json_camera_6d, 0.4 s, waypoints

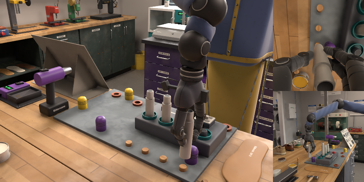R 143 130 765, 0 92 39, 60 -31 73, 21, tips 0 -21 175, 15 22 177, -15 23 177. Base. Camera 1428, 0 -92 -39
{"arm": {"position": [0.143, 0.130, 0.765], "rotation": [-0.798, -0.238, 0.554, 0.603, -0.314, 0.734], "gripper": 0.021, "thumb": [0.000, -0.021, 0.175], "index": [0.015, 0.022, 0.177], "middle": [-0.015, 0.023, 0.177]}, "base": [0.000, 0.000, 0.000]}

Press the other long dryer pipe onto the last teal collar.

{"arm": {"position": [0.184, 0.065, 0.798], "rotation": [-0.798, -0.235, 0.554, 0.602, -0.310, 0.736], "gripper": 0.006, "thumb": [0.000, 0.005, 0.163], "index": [0.015, 0.001, 0.169], "middle": [-0.015, 0.000, 0.168]}, "base": [0.000, 0.000, -0.001]}
